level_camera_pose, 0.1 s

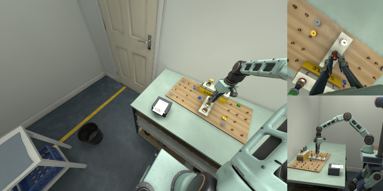R 503 572 411, 0 100 1, -99 0 -13, 19. Base. Camera 672, 0 78 62, 100 0 0
R626643353500600501401500487019 B500500500

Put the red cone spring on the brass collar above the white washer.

R626644353500600501401500487014
